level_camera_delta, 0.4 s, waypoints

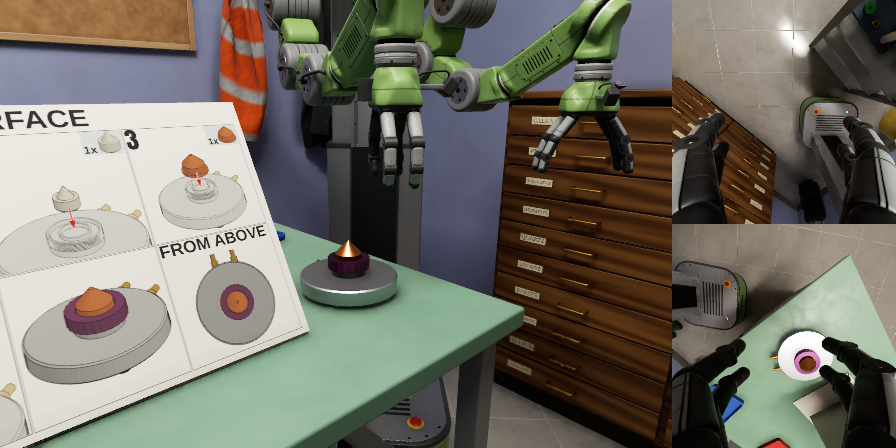R 84 109 687, 0 100 0, 10 0 -99, 85, tips 19 -50 147, 18 50 147, -18 50 147, -18 -50 147. L 456 125 863, 0 100 0, -99 0 10, 126, tips 18 74 147, 18 -74 147, -18 -74 147, -18 74 147. Base. Camera 270, 0 26 96, 100 1 0

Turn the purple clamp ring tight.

done
